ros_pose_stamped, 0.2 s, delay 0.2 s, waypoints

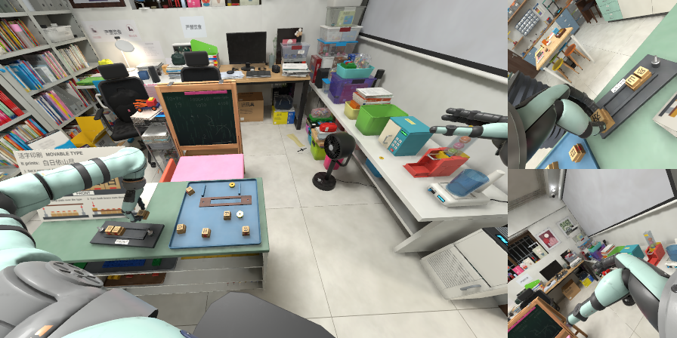R 509 -205 470, 51 85 -16, 86 -52 -2, 81, tips 13 -10 103, 18 89 104, 3 90 105. L 270 545 107, 10 9 -99, 96 25 12, 18, tips 13 -23 104, 18 -54 105, 3 -55 105. Base. Camera 112 30 642, 66 26 -70, 35 -94 -3
right_pose: {position: {x: 0.5095, y: -0.2049, z: 0.4705}, orientation: {x: -0.666, y: -0.368, z: -0.560, w: 0.327}}
right_gripper: {position: 0.0806}
right_thumb: {thumb_x: 0.0126, thumb_y: -0.0103, thumb_z: 0.1033}
right_index: {index_x: 0.0178, index_y: 0.0890, index_z: 0.1043}
right_middle: {middle_x: 0.0034, middle_y: 0.0896, middle_z: 0.1053}
left_pose: {position: {x: 0.2696, y: 0.5451, z: 0.1067}, orientation: {x: 0.608, y: 0.791, z: 0.067, w: 0.009}}
left_gripper: {position: 0.0185}
left_thumb: {thumb_x: 0.0129, thumb_y: -0.0233, thumb_z: 0.1045}
left_index: {index_x: 0.0178, index_y: -0.0542, index_z: 0.1053}
left_middle: {middle_x: 0.0031, middle_y: -0.0546, middle_z: 0.1048}
base: {forward: 0.0000, left: 0.0000, turn_left: 0.000}

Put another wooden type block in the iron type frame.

right_pose: {position: {x: 0.5103, y: -0.2053, z: 0.4700}, orientation: {x: -0.666, y: -0.368, z: -0.561, w: 0.327}}
left_pose: {position: {x: 0.2324, y: 0.5824, z: 0.1019}, orientation: {x: 0.609, y: 0.793, z: 0.018, w: 0.004}}
left_gripper: {position: 0.0041}
left_thumb: {thumb_x: 0.0137, thumb_y: -0.0348, thumb_z: 0.1016}
left_index: {index_x: 0.0174, index_y: -0.0466, index_z: 0.1032}
left_middle: {middle_x: 0.0037, middle_y: -0.0511, middle_z: 0.1041}
base: {forward: 0.0002, left: -0.0003, turn_left: 0.000}
